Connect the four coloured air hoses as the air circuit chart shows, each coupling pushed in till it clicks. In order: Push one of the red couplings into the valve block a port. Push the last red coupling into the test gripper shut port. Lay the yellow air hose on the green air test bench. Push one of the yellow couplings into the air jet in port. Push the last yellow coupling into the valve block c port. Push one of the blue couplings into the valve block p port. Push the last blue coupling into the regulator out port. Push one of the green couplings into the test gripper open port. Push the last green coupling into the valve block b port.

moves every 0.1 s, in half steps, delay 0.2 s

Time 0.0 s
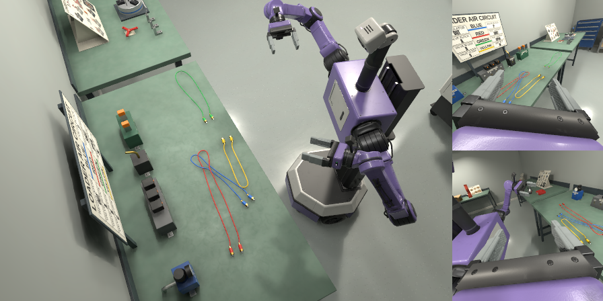C558 R552732521516524404401503485094e600764615 L558745404412518544548531582094e654802359

hold
R500496500 L500496500
R500488500e500488500 L500488500e500488500
R500474500e500474500 L500474500e500476500
R500460500e500458500 L500460500e502460500
R500446500e500448500 L500446500e498448500
R500434500e498438500 L500434500e497436497
R500428500e497434497 L500428500e495430495
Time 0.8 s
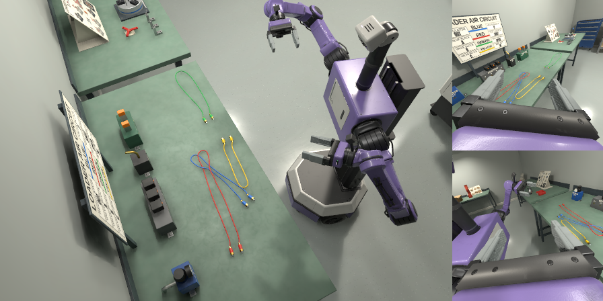C558 R551729521516524404401503485094e600761615 L558742404412518544548531582094e653798359

R500434500e498438500 L500434500e498436498
R502436500e500440500 L500436500e498436498
R502438500e500440500 L500440500e498440500
R500442500e500442500 L500442500e500442500
R500442500e500442500 L500442500e500444500
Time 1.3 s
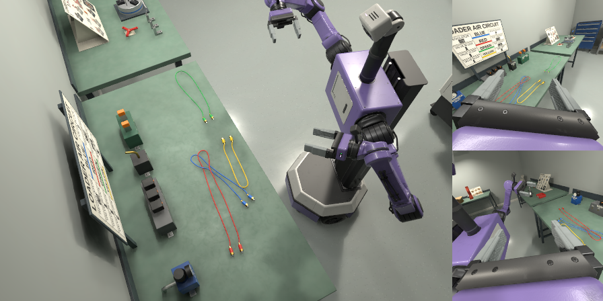C558 R551716521516524404401503485094e599749615 L558729404412518544548531582094e653786358

R500442500e500442500 L500442500e500442500
R500444500e502444500 L500444500e502444500
R500444500e500444500 L502444500e500444500
R500446500e500446500 L502444500e500446500
R500446500e500446500 L500446500e500446500
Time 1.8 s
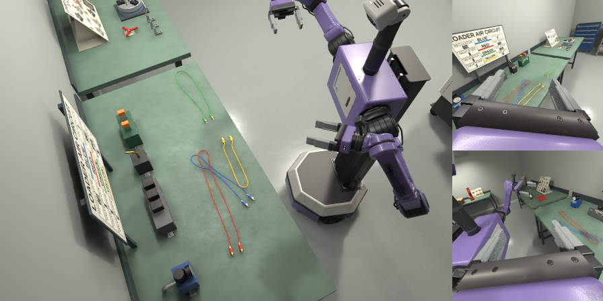C558 R552704521516524404401503485094e600737615 L558718404412518544548531582094e653775358

R500448500e500446500 L500448500e502448500
R500448500e500448500 L500450500e502448500
R500450500e500450500 L500450500e502450500
R500450500e500450500 L500448500e500450500
R500454500e502450502 L500452500e502452502
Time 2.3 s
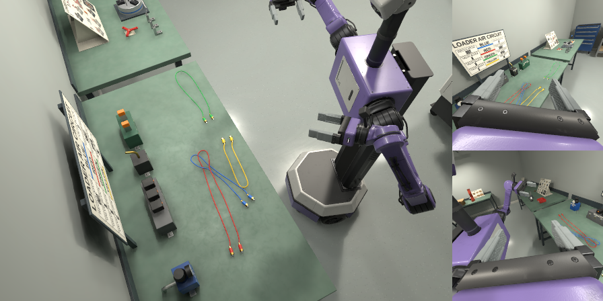C558 R551694521516524404401503485094e600727615 L558707404412518544548531582094e653764358

R500462500e503454503 L500462500e505460505
R500474500 L500476500e507474506
hold
hold
R500498500
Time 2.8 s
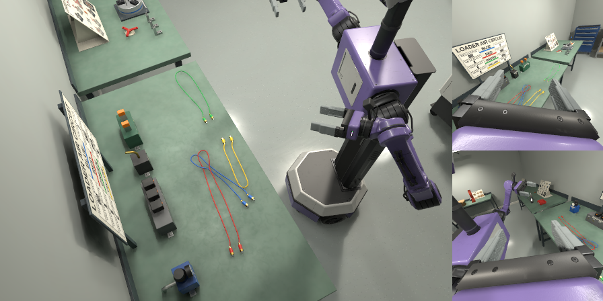C558 R551686521516524404401503485094e600718615 L558699404412518544548531582094e653756359

hold
hold
hold
B501500501
B507500506
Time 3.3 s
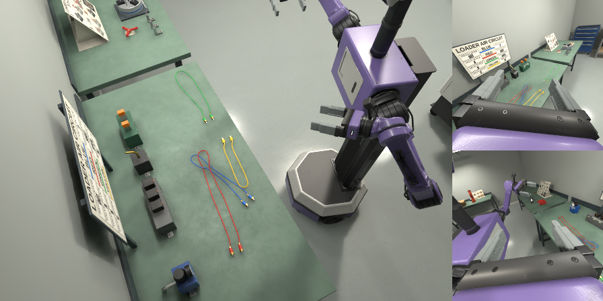C558 R552685521516524404401503485094e600717615 L558699404412518544548531582094e654755359

B517500514
B530501524
B541501534
R487504495 L489504495 B551502542
B559502548
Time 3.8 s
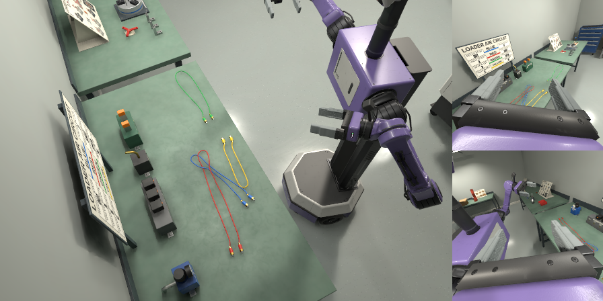C558 R544685516520524405402503480094e590717613 L556698400410517540544531584094e652755359

R497500495 B565503553
B570504557
B573504560
B574504559
B572504557
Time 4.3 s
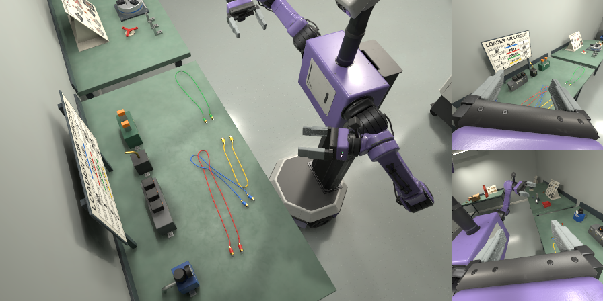C558 R509685491537524410407503463094e541717597 L542698379404518523528531591094e645755356

L502500498 B569504557
B564503552
B557503545
B548502538
L503498503 B538502531
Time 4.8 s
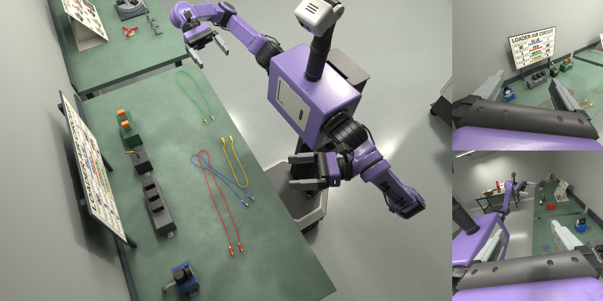C558 R477685457553524419416504446094e487717567 L530699354402518505510531595094e637755352

R505498505 B527501520
B515501511
L505496507
R506498510
hold
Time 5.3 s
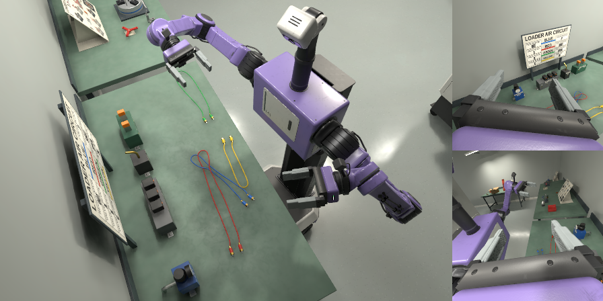C558 R465685441560524423421504439094e463717548 L526699342402518497503530595094e633755349

hold
hold
hold
hold
hold
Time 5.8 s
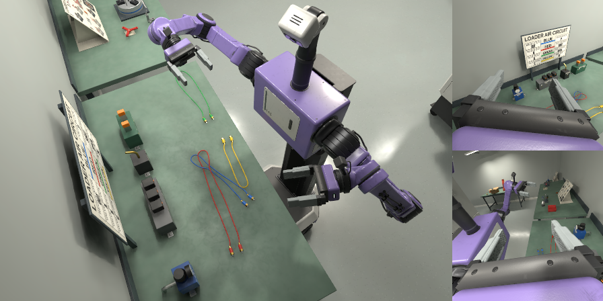C558 R466685442560524423421503439094e463717548 L527698343402518497503531595094e633755348

R505514489 L500520498504506491500 B500500500
R505534470500500500495 L496542491509512479496
R508560446 L491566484513518468500
R510580426500500500497 L492578480516520463494
R513596413 L492584480517522459500
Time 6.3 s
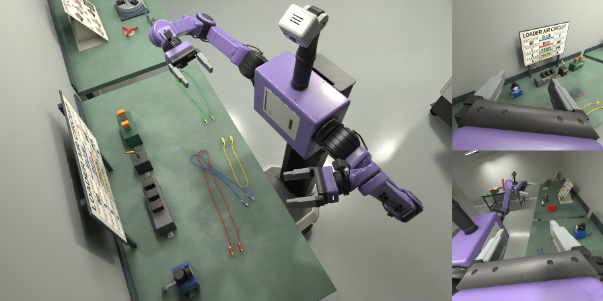C558 R466688440560524423421503439089e463717548 L527702343403523501507528596090e633755348

R516606407500500500497 L494586480518522457494
R517612403 L496586481518524457500
R518614402500500500497 L496586481518524457492
R516614401 L495588478516520463500
R518614400500502500496 L493590476513516470491
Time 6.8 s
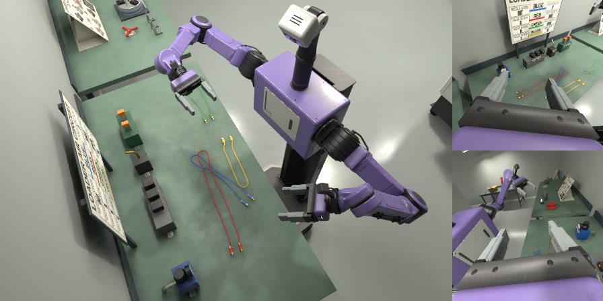C558 R469707423560524424421503439079e459716544 L526718339414547519527512595070e633749346

R516614401502504500500e453518426 L490596471
R518616402503504503497e450536419 L488600469502504490495
R516616401509508506500e452546413 L488592469
R514616401512510509497e457542415 L489576475
R512616398514514511500e465528410 L494550482500500500500
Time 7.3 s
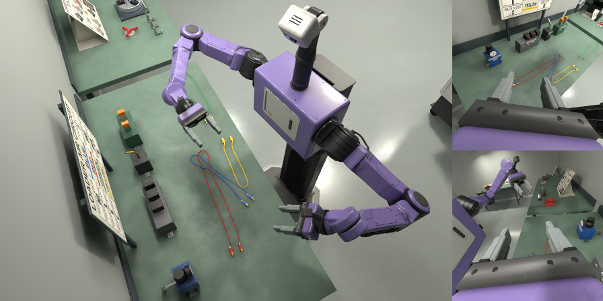C558 R472729404559525423420504440073e451717531 L524736333425559530537500593056e632746345

R512616398516516512496e471514401
R514618399518516512500e476502394
R514618401518516512497e483490392
R512618400518516512500
R512618400518516512497
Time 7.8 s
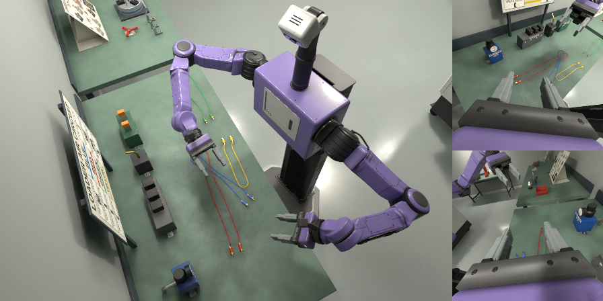C558 R475751384551537422416504447062e444723512 L523744331425559530537500593056e634747346

R510618400518516512500
R511618402517516514496
R511618404517516514500
R511618406517516514497
R511618414518514512500
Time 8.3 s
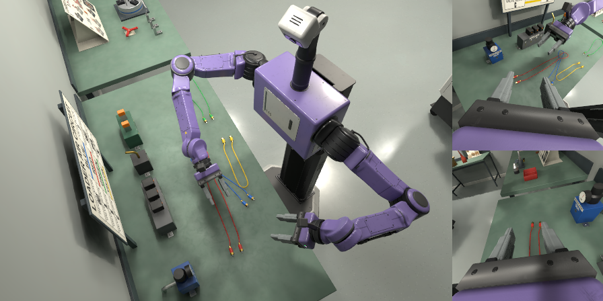C558 R478774365541549423411503455056e443721489 L523744330425559530537500593056e634747346

R509612424516514512500
R508598444514512511500
R505576460510510508500
R503548478
R500524490503504503503
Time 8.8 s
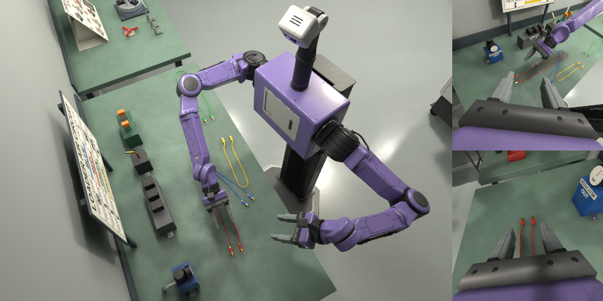C558 R480796350530560426407501463053e450723465 L523744330425559530537500593056e633747346

hold
hold
R498500500500500502496
hold
hold
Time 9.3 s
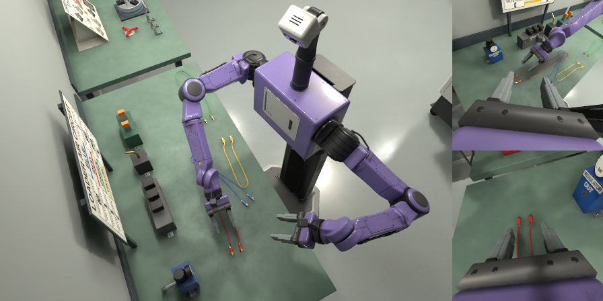C558 R480801348528562427406500465056e454724459 L523744331425559530537500593056e633747346

R500500502
hold
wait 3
R504510482500502498494
R508524465500504498485
R513540439500506498500
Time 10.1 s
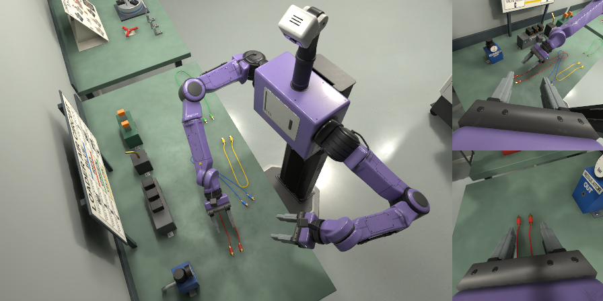C558 R480801348527562427406500465052e454723459 L523744330425559530537500593056e634747346

R516552426500508500497
R517560422500508500500
R516564430
R513556450498506500500
R507546469
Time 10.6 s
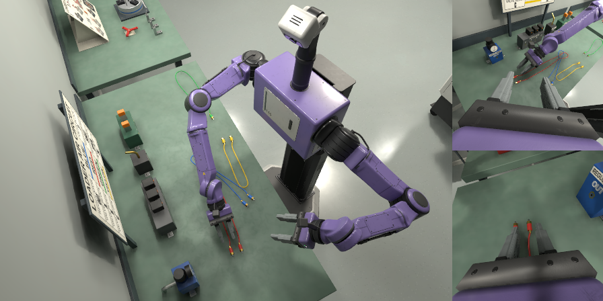C558 R483808338525562426405501468034e460732451 L523744330425559530537500593056e633747346

R503528484
hold
R502504498500500500500
R500502500
hold
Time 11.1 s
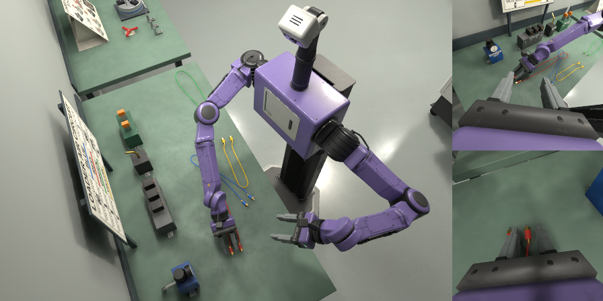C558 R484816331524562425405501470034e466742446 L523744331425559530537500593056e633747346

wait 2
R500502500
R500506500500500502500
R500510500
R500514500
R500516500
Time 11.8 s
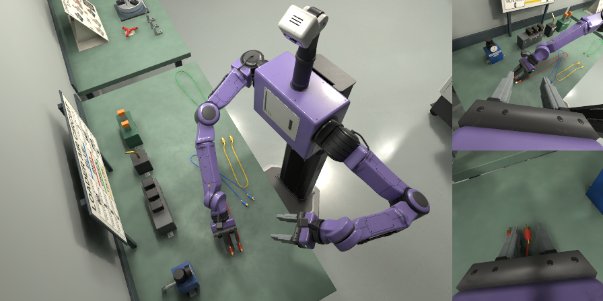C558 R484817330524562425405500470034e466743446 L523744330425559530537500593056e634747346

R498516500
R498516502
R498518500
R500500500
hold
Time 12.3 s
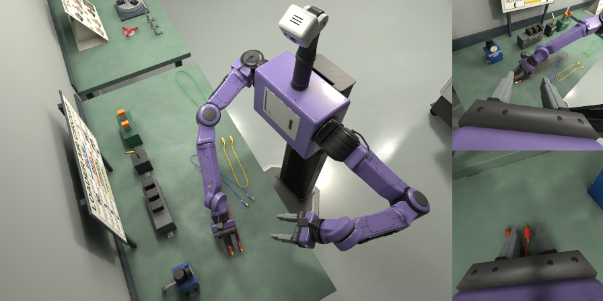C558 R484819331524561425405500470034e467745445 L523744331425559530537500593056e633747346

hold
hold
hold
hold
R498500502500498500500
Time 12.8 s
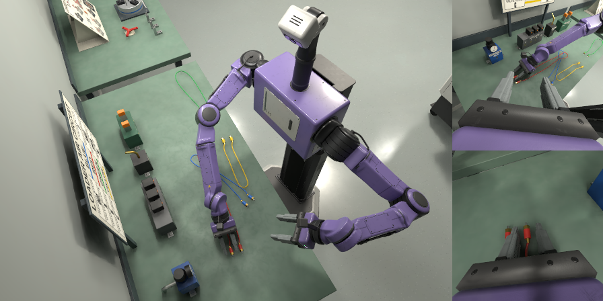C558 R484819330523562425405500470034e467745445 L523744331425559530537500593056e633747346

R497498503502498500485
hold
R499498504
hold
hold
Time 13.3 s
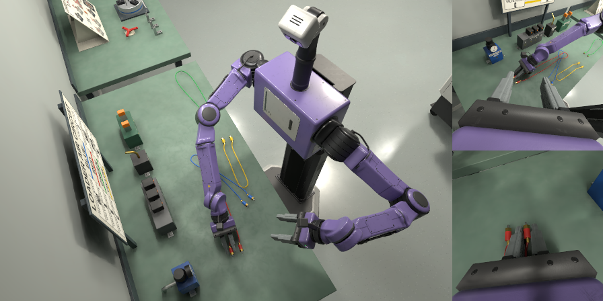C558 R484819331524562426405500469019e467744446 L523744331425559530537500593056e633747346

hold
R502500500498500500481
hold
R500500500
hold
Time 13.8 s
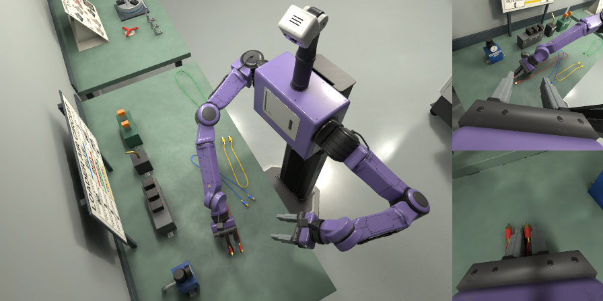C558 R485819331524562426405500469019e466744446 L523744330425559530537500593056e634747346

hold
hold
hold
hold
hold
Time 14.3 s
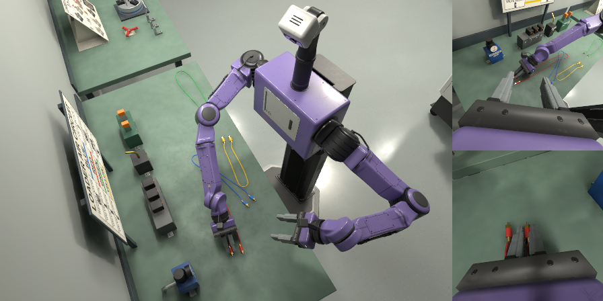C558 R484819331524562425405500469013e466745446 L523744330425559530537500593056e634747346

hold
hold
hold
hold
Re497512503
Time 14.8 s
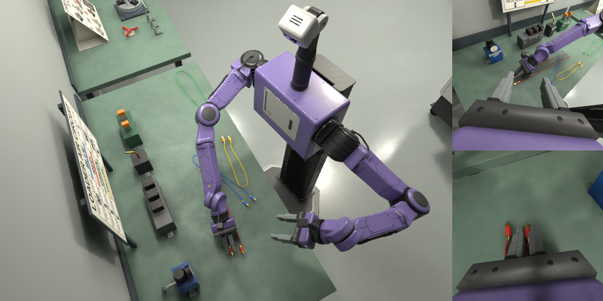C558 R484819331524562425405500469013e466745446 L523744330425559530537500593056e634747346

Re496520509
Re495530515
Re496534518
Re496540518
R500500502500500500500e498544520
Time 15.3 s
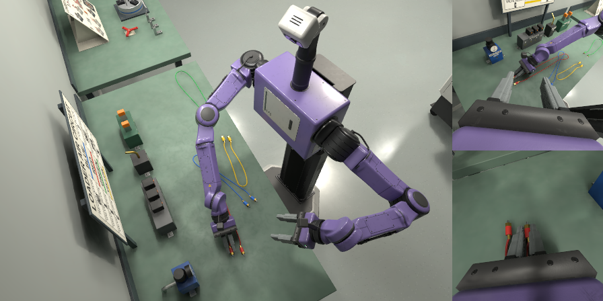C558 R485819331524562425405500469013e466747447 L523744330425559530537500593056e633747346

R500498500e502546519
R498480500500502500500e494524517
R498458502500506500500
R493436505500516500500
R488424508502526500500e465426509
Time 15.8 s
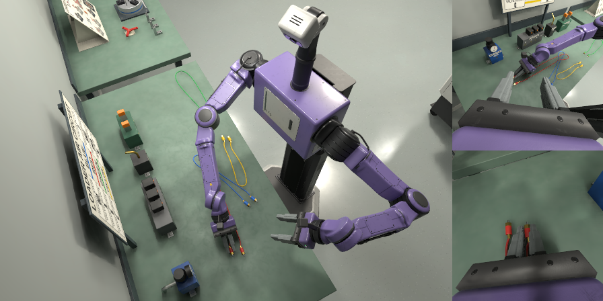C558 R484817331524562425405500470013e466754450 L523744330425559530537500593056e634747346

R479422520502536500500e462422516
R468426534500544500500e458440534
R454436549500550500500
R443450561498552500500
R437466570498554500500
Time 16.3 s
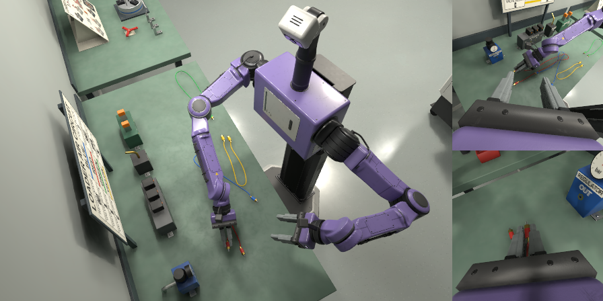C558 R481804334509563423401500489013e459743453 L523744330425559530537500593056e633748346

R432482575498554500500
R431492579498554500500
R431500581500554500500
R432502583500552500500
R432504585502552500500
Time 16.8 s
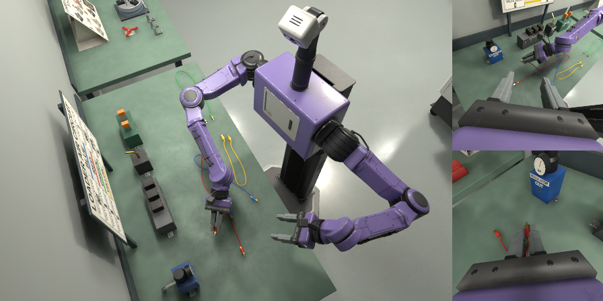C558 R469798348482562424403500523013e451741464 L523744331425559530537500593056e633748346

R432504585500552500500
R431504587502554500500
R431506587502554500500
R431506587502554500500
R432512585502554500500
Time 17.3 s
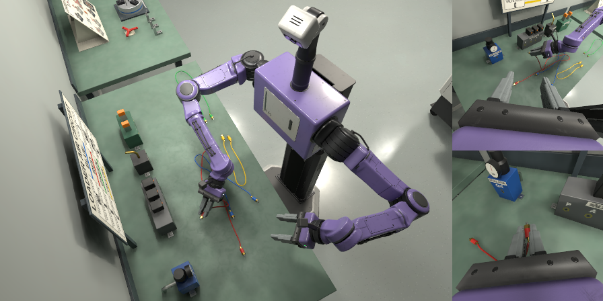C558 R456798364457562434417500555013e447740473 L523744331425559530537500593056e633748346

R429518580502554500500
R425528569502554500500
R422540556502552500500
R427548535502546500500
R439552515502536500500
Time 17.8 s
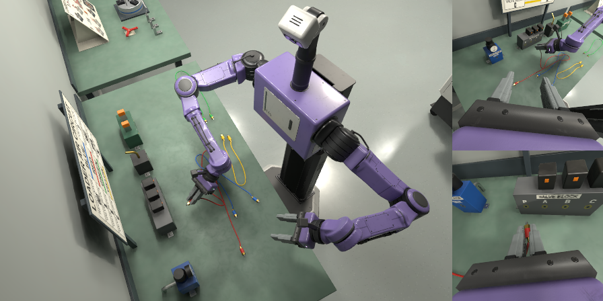C558 R442801379437562453441500581013e445738477 L523744331425559530537500593056e633748346

R456544503500524500500
R476528499500512500500
hold
hold
hold
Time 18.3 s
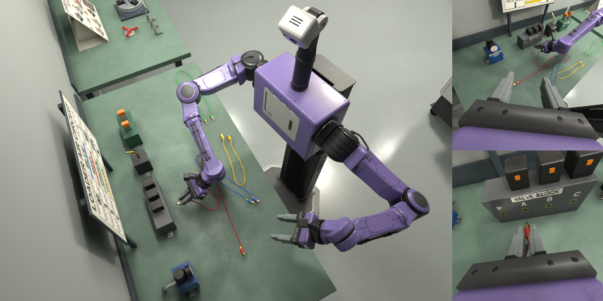C558 R432809382429562467458500591013e447742474 L523744330425559530537500593056e633748346

hold
hold
hold
hold
R489500495
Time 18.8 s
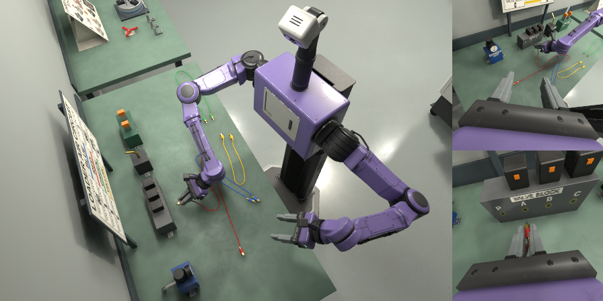C558 R432809382429562467458500591013e447743473 L523744330425559530537500593056e633748346

R478500489500502500500
R469500485
R467500484
R470500487
R475500490
